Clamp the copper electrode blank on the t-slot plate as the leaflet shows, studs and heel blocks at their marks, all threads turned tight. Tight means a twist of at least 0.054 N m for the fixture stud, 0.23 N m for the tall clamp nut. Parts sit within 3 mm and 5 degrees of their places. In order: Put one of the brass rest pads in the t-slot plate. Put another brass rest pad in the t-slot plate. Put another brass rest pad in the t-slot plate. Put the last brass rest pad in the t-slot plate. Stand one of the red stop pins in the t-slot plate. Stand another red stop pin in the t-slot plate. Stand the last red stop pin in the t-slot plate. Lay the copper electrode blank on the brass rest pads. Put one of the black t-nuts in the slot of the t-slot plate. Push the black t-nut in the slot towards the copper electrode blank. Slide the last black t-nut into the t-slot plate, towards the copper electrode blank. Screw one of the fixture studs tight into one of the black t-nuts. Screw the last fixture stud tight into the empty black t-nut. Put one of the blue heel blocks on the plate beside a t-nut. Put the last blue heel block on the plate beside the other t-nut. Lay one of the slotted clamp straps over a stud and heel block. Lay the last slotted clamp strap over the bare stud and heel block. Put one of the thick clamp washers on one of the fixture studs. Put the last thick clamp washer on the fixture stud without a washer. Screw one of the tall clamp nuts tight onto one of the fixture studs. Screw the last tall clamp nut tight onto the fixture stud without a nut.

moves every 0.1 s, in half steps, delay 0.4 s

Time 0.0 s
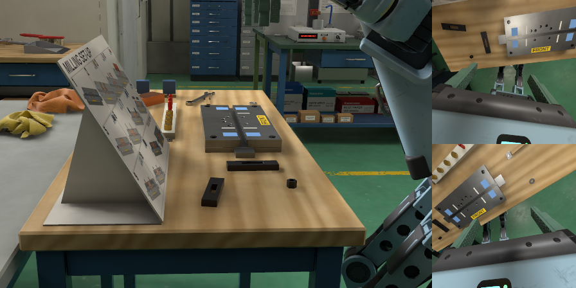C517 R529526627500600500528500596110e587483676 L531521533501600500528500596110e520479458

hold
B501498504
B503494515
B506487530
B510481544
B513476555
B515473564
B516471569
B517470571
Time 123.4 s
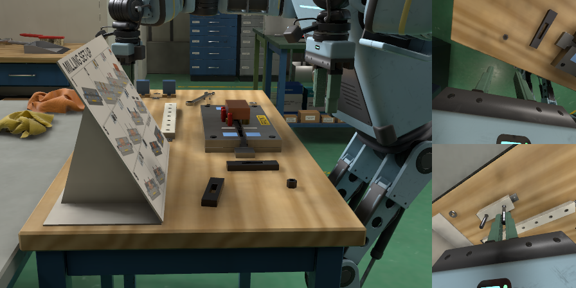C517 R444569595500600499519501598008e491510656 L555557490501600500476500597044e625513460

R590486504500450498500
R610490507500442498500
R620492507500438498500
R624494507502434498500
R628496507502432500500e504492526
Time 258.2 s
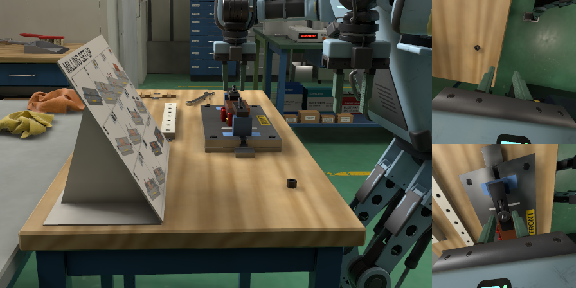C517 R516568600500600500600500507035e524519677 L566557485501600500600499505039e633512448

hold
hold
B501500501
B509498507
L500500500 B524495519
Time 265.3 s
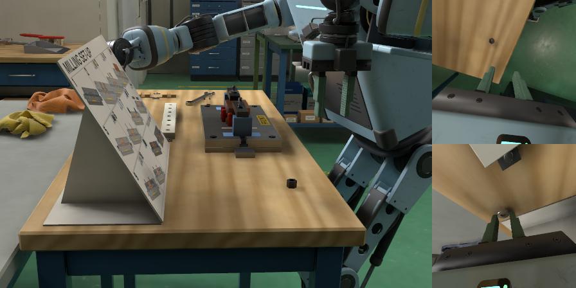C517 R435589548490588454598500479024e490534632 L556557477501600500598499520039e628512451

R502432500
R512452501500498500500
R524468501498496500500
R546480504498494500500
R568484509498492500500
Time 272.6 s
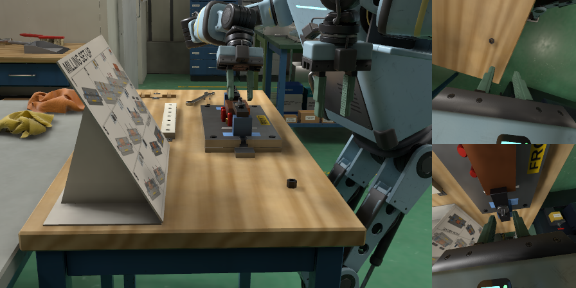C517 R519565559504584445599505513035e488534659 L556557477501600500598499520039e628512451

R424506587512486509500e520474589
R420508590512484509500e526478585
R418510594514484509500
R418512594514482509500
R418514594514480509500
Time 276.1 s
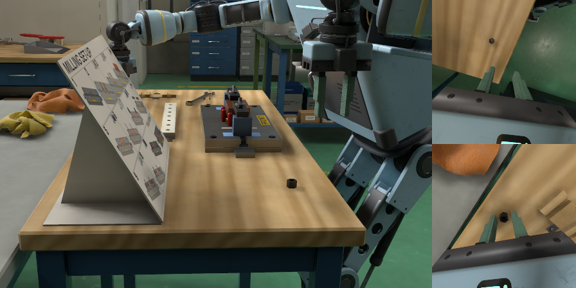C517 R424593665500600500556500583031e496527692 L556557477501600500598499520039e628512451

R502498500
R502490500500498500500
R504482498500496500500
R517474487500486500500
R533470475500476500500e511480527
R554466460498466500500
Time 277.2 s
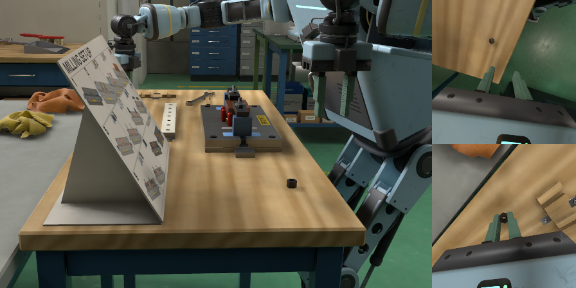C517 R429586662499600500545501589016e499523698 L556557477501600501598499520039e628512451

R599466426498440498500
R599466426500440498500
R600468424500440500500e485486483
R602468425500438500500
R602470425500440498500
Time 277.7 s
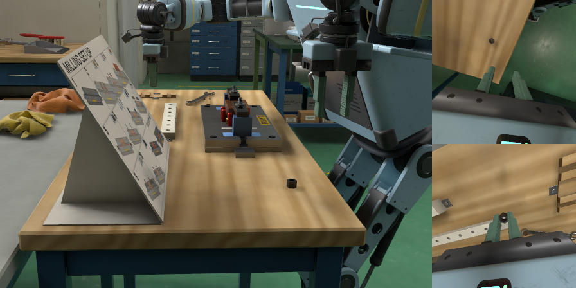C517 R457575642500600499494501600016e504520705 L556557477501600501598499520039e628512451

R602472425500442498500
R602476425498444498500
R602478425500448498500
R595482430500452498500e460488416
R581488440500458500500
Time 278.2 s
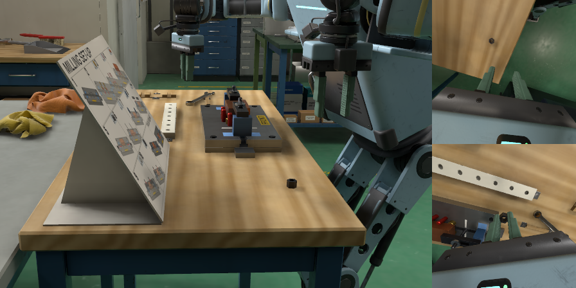C517 R482567625499600500446500584016e499517699 L556557478501600500598499520039e627512451

R560498455498464500500
R541506470498470498500
R521514485500482498500
R506518494
hold
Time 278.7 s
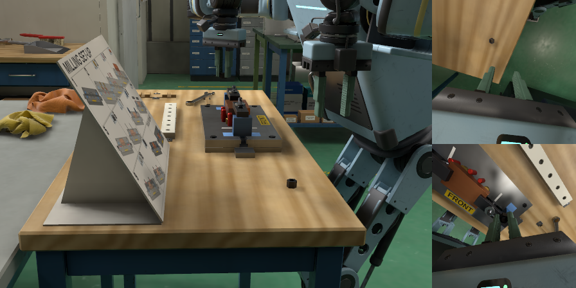C517 R509561606500600500412500548016e489515678 L556557477501600500598499520039e627512451

R500504500
R500500500
hold
hold
hold
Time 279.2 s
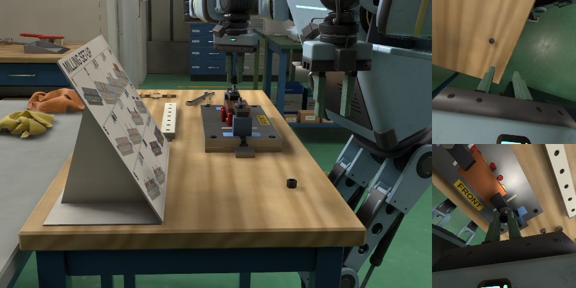C517 R516564600501600500405501532016e487517672 L556557478501600500598499520039e627512451

R498504502
R498508502500498500500
R498510502
R500510502
R500510500
R500510500
R500508500
R500506500500500502500
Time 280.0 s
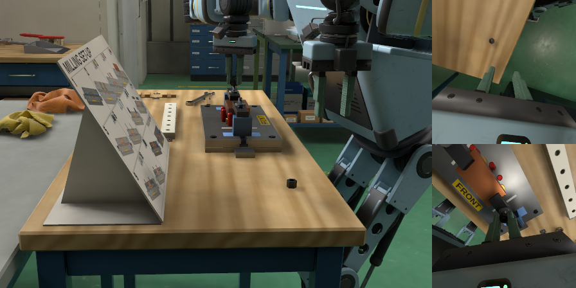C517 R516565601500600499405501531016e487518673 L556557478501600500598499520039e628512451

hold
hold
R500500500500540500500
R500500500500584500500
R500500500500604500500e500498500
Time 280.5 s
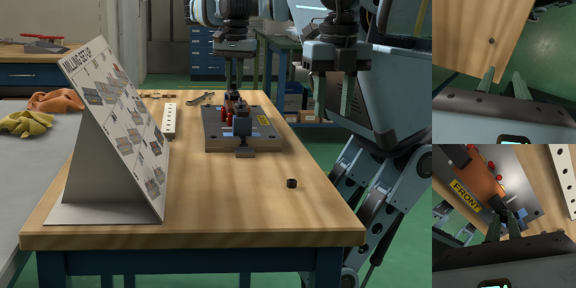C517 R516567601500600499405501531016e488520673 L556557477501600500598499520039e628512451

R500500500500612500500
R500500500500618500500
R500500500500618500500
R500500500500618500500e500498500
R500500500500618500500
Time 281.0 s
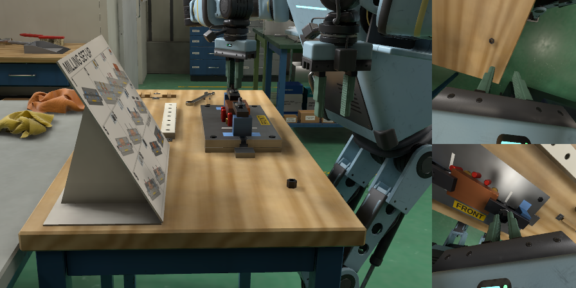C517 R516567601500600499432500573016e488520673 L556557477501600500598499520039e628512451

R500500500500618500500
R500500500500618500500
R500500500500618500500e500500500
R500500500500618500500
R500500500500618500500
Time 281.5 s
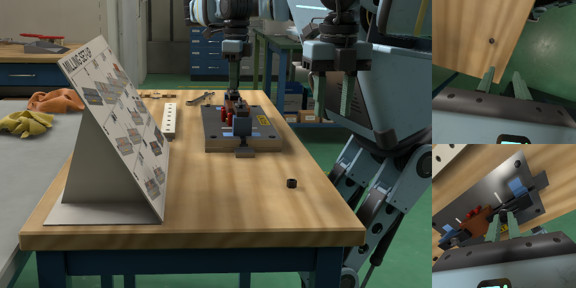C517 R516567601500600500525500597016e488520672 L556557478501600500598499520039e628512451

R500500500500618500500
R500500500500618500500e500500500
R500500500500618500500
R500500500500618500500
R500500500500618500500
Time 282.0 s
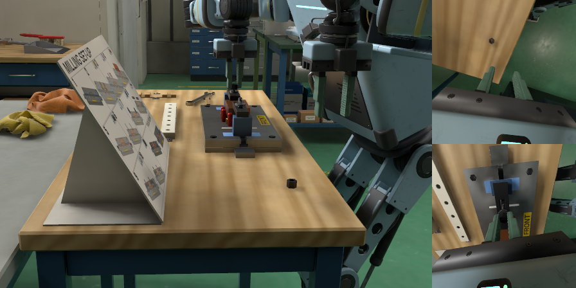C517 R516567601500600500600500509016e488522672 L556557477501600500598499520039e628512451

R500502500500618500500e500500498
R500502500502618500500
R500500500502618500500
R500500500500616500500
R500502500500610500500
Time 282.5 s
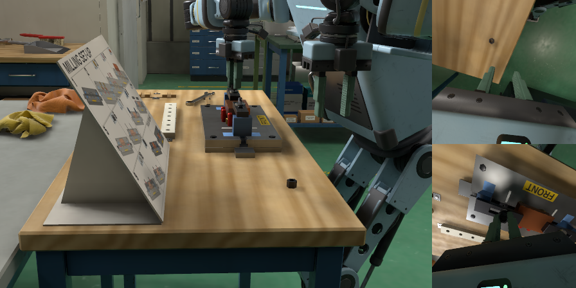C517 R516567601500600499552499415016e488523673 L556557478501600500598499520039e628512451

R500500500500594500500e500500502
R500500500502556500500
R500500500502520500500
hold
R500500502500500500500
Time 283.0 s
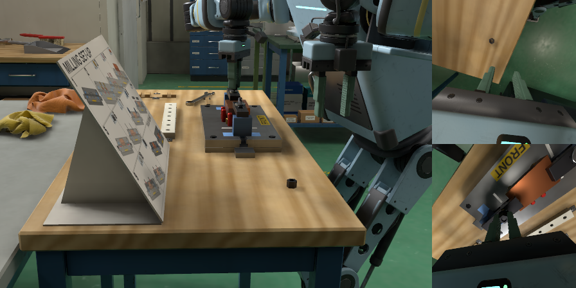C517 R516568601500600499458499409016e488524672 L556557477501600500598499520039e627512451

R500500502500500500510
R500500500500500500509
hold
hold
R500500500500494500500
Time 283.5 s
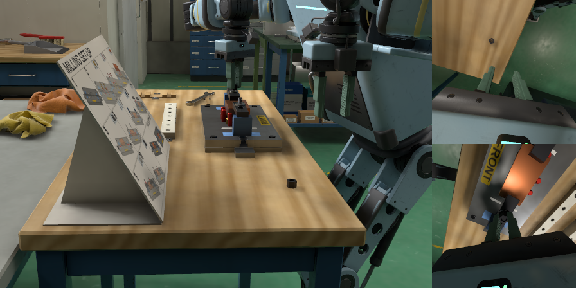C517 R516568601500600500429500430016e488524672 L556557477501600500598499520039e628512451

R500500500500456500500
R500500500500416500500
R500500500500394500500
R500500500500386500500e500492502
R500500500500382500500
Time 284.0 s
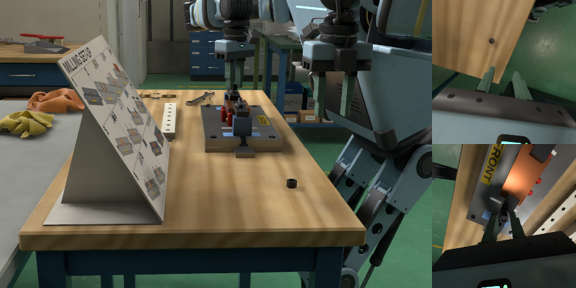C517 R516568601500600500429500429025e488524672 L556557477501600500598499520039e627512451

R500500500500382500500
R500502500500382500500
R500500500498382500500e500492504
R500500500500382500500
R500500500500382500500
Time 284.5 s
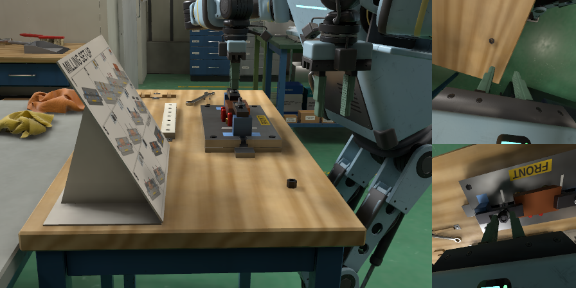C517 R516567601500600500519500402025e488523672 L556556477501600500598499520039e628512451

R500500500500382500500
R500500500500382500500
R500500500500382500500e500492502
R500500500500382500500
R498500500500382500500
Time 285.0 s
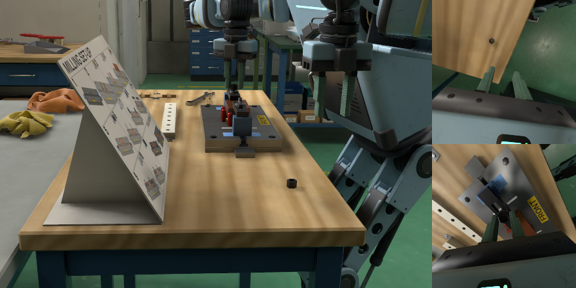C517 R516568601500600500596500473025e488522672 L556557478501600500598499520039e628512451

R500500500500382498500
R500500500500384500500e498494502
R500500500500384500500
R500500500500382500500
R500498500500380500500
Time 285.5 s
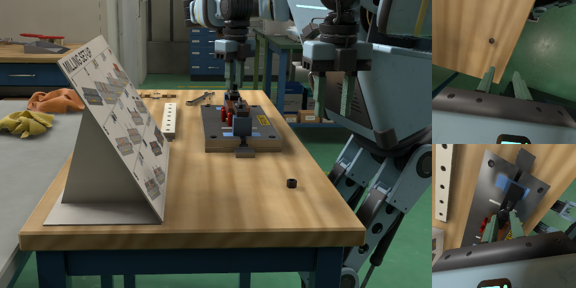C517 R516568601500600500566501575025e488521672 L556557477501600500598499520039e628512451

R500500500500382500500e500492500
R500500500500384500500
R500500500500388500500
R500500500500400500500
R500500500500438500500
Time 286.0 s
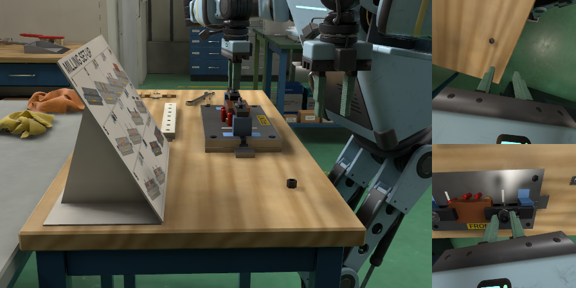C517 R516568601500600499462500593025e488521673 L556557477500600500598499520039e627512451

hold
hold
hold
R500500500500500500475
hold
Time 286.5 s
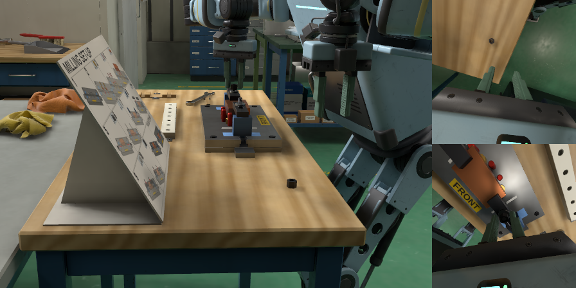C517 R516568601500600499405500530025e488520673 L556557477501600500598499520039e628512451

hold
hold
R500500500500524500500
R500500500500566500500e500496500
R500500500500598500500
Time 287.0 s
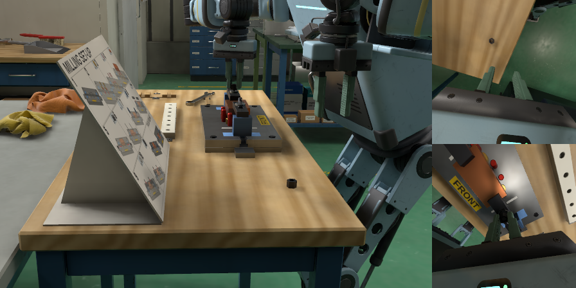C517 R516568601500600499403500526016e488520673 L556557477501600500598499520039e628512451

R500500500500612500500
R500500500500616500500
R500500500500616500500e500500498
R500500500500618500500
R500500498500618500500
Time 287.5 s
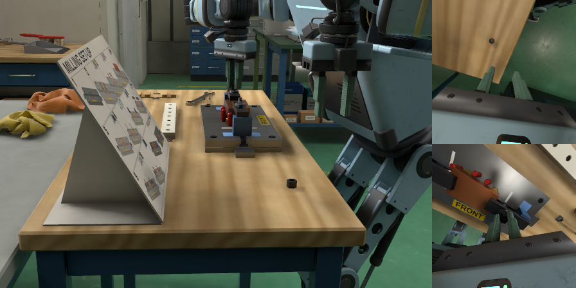C517 R516568601500600499423500564016e488520673 L556557477501600500598499520039e628512451

R500500498500618500500
R500500500500618500500e500500500
R500500500500618500500
R500500500500618500500
R500500500500618500500e500502502
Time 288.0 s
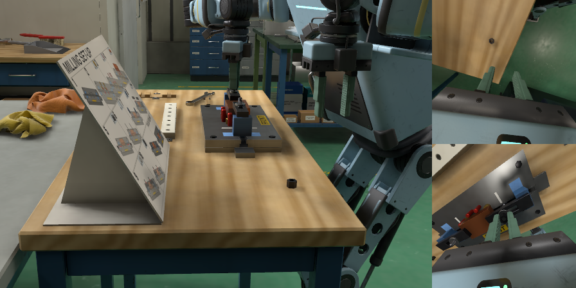C517 R516568601500600500523500597016e488521672 L556557478501600500598499520039e628512451

R500500500498618500500
R500500498500618500500
R500500498500618500500
R500500498500618500500e500500500
R500500500500618500500
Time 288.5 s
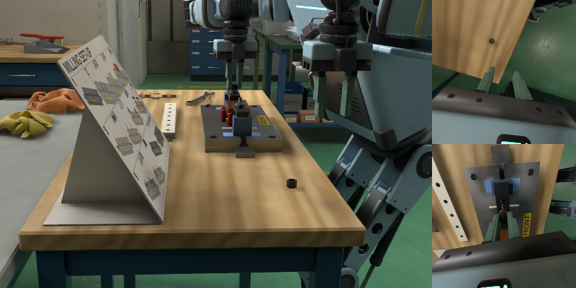C517 R516568601500600500599500512016e488522672 L556557478501600500598499520039e628512451

R500500500500618500500
R500500500500618502500
R500500500500618502500e500500498
R500500500500618500500
R498500500500614500500
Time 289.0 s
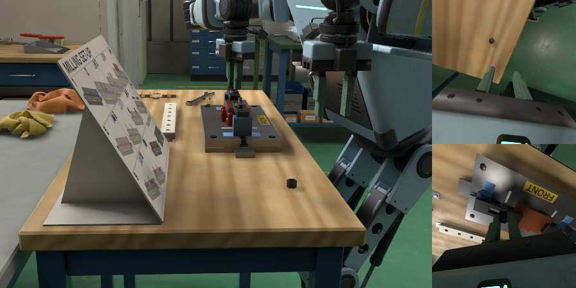C517 R516568600500600500563499423016e488523672 L556557477501600500598499520039e628512451

R498500500502610500500
R500500500502582500500
R500500500500540500500
hold
hold
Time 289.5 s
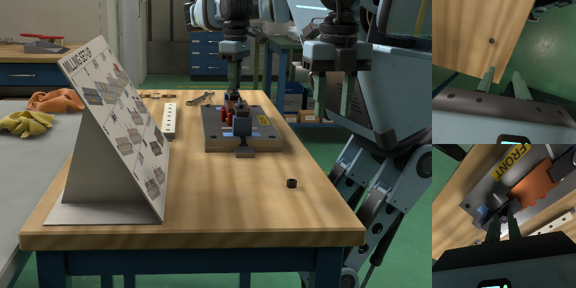C517 R516568600500600499451499413016e488524672 L556557477501600500598499520039e628512451

R500500500500500500510
R500500500500500500509
hold
hold
R500500500500492502500e498492500
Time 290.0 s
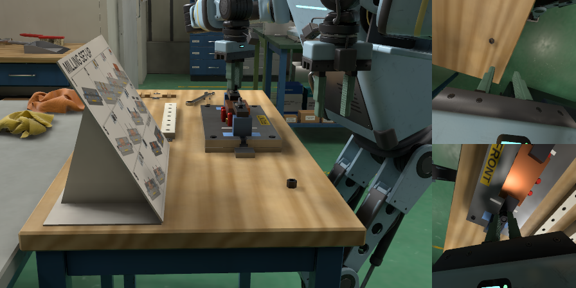C517 R516568600500600499428500430016e488525672 L556557478501600500598499520039e628512451

R500500500500456502500e498490500
R500500500500416500500
R500500500500394500500
R500500500500386500500
R500500500500382500500e500492500
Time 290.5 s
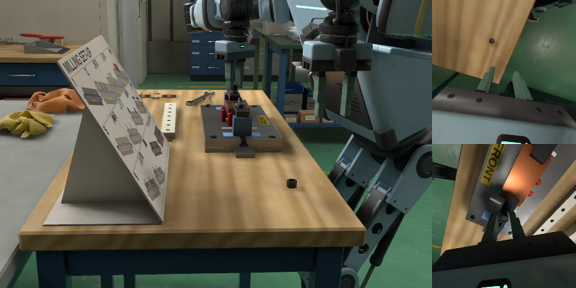C517 R516568600500600499433499426025e488525672 L556557478501600500598499520039e628512451

R500500500500382500500
R500500500500382500500
R500500500500382500500
R500500500500382500500e498492502
R500500500500382500500
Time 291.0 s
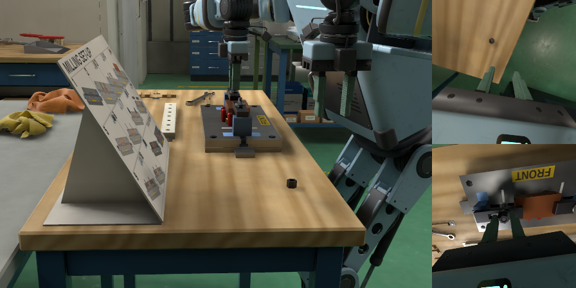C517 R516568600500600499518500402025e488523672 L556557478501600500598499520039e628512451

R500500500500382500500
R500498500500382500500
R500500500500382500500e500494502
R498500500500382500500
R498500500500382500500
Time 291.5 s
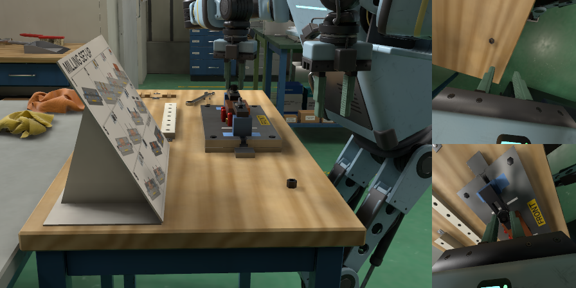C517 R516568600500600500596500473025e488522672 L556557477501600500598499520039e627512451

R500500500500382498500
R500500500500382500500e498494504
R500500500500384500500
R500500500500384500500
R500500500500382500500
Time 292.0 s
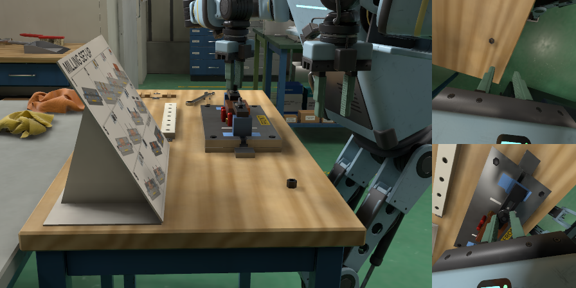C517 R516568600500600500558500582025e488521672 L556557477501600500598499520039e628512451

R500500500500382500500e500492500
R500500500500382500500
R500500500500388500500
R500500500500400500500
R500500500500440500500
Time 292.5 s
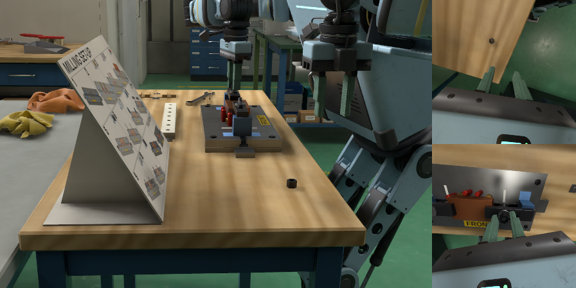C517 R516568600500600500453500588025e488521672 L556557478501600500598499520039e628512451

R500500500500478500500
hold
hold
R500500500500502500475
hold
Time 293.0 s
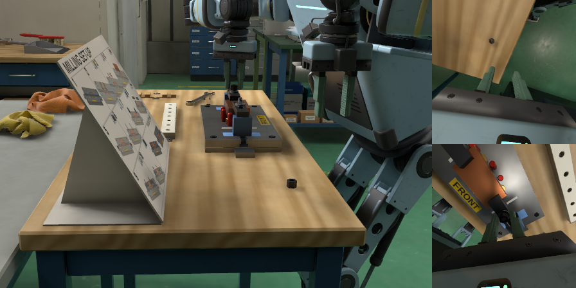C517 R516568600500600499404500528025e488520672 L556557478501600500598499520039e628512451

hold
hold
R500500500500506500500
R500500500500544500500e500494498
R500500500500584500500
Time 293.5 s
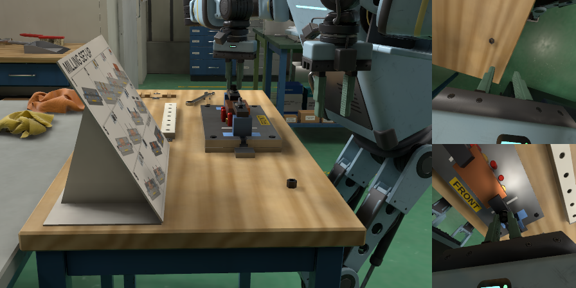C517 R516568600500600499404500527016e488520672 L556557477501600500598499520039e628512451

R500500500500606500500
R500500500500614500500
R500500500500618500500e500500500
R500500500500618500500
R500500500500618500500
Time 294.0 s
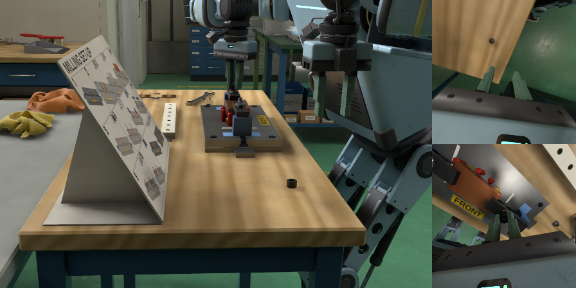C517 R516568600500600499423500564016e488519672 L556557477501600500598499520039e628512451

R500500498500618500500
R500500498500618500500e498502502
R500500500498618500500
R500500500498618500500
R500500500500618500500
